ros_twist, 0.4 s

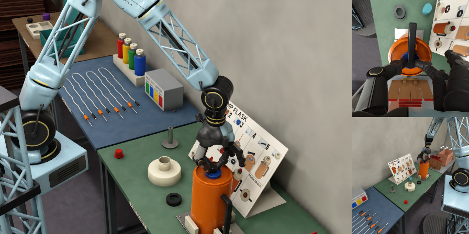R 440 -427 1006, 4 1 -100, 94 -34 4, 16, tips 0 -20 174, 30 94 176, 0 19 176, -30 94 176. Camera -548 -1133 1957, 63 56 -54, 67 -74 2

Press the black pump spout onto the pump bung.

twist: {linear: {x: 0.001, y: 0.000, z: 0.034}, angular: {x: 0.00, y: 0.00, z: 0.00}}
gripper: {position: 0.018}
thumb: {thumb_x: 0.000, thumb_y: -0.074, thumb_z: 0.033}
index: {index_x: 0.000, index_y: 0.000, index_z: 0.000}
middle: {middle_x: 0.000, middle_y: 0.106, middle_z: 0.059}
ring: {ring_x: 0.000, ring_y: 0.000, ring_z: 0.000}
